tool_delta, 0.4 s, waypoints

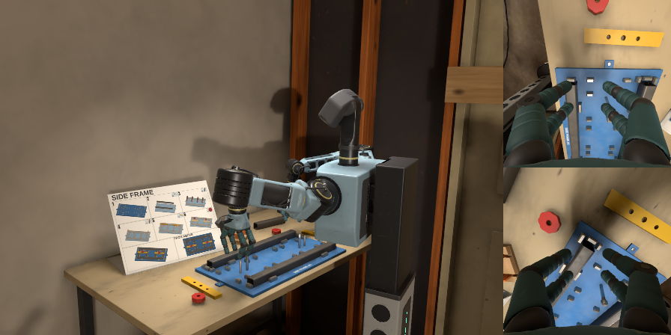R 183 580 1854, -1 100 -1, 98 1 -18, 43, tips 19 -29 131, 19 29 131, -19 29 131, -19 -29 131. L -43 549 1386, 0 100 1, -73 0 69, 42, tips 18 29 131, 19 -29 131, -19 -29 131, -19 30 131. Base. Camera 1531, 0 19 98, 100 -1 0

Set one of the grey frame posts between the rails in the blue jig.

R619575503498501439501t500500501i500500500r500500501 L500500500500500500501t500500500i500500500m500500500r500500500 B500500500
